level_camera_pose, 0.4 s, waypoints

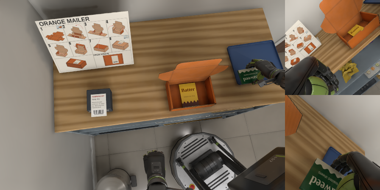R 553 906 334, -2 100 1, -17 -1 99, 69, tips 14 3 125, 21 86 126, 4 87 125, -12 88 121, -28 85 109. L 66 824 -67, 0 100 1, 3 1 -100, 0, tips 15 -43 124, 21 -54 125, 4 -50 125, -13 -51 121, -28 -53 110. Base. Camera 1026, 1 97 24, 100 -1 0
R638726333498600501483499599069t500500500i500500500m500500500r500500500l500500500 L517706233500600501503501400000t500500500i500500500m500500500r500500500l500500500 B500500500

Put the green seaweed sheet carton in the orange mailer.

R618726316498600499486501599054t500524499i500484499m500493500r500497500l500501501 L516706233500600501503501400000t501496499i500502499m500501500
